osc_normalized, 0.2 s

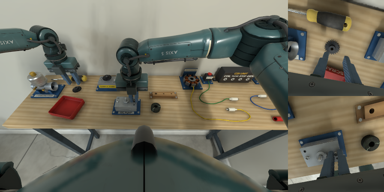R 403 42 961, 0 0 -100, 0 -100 0, 10. L 511 341 961, -1 -1 -100, -1 -100 1, 34. Base. Head 0 50. Camera 106 0 1334, 64 0 -77, 0 -100 0

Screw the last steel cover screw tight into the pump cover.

[0.000, 0.000, -0.022, 0.000, 0.000, 0.000, 1.00, 0.000, 0.000, 0.000, 0.000, 0.000, 0.000, 0.38, 0.000, 0.000, 0.000, 0.000, 0.000]
